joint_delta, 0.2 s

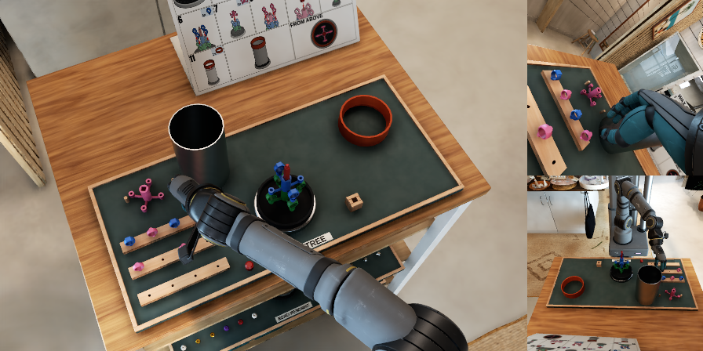R joints -143 -6 -116 102 -34 32 26, 536 168 104, 19 -9 -98, 94 30 16, 19, tips 13 23 104, 20 55 105, 6 55 105. Torso joints 425. Base. Camera 103 209 968, 43 -19 -88, -41 -91 -1

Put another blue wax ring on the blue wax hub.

R300409427469203644852501t500500500i500500500m500500500
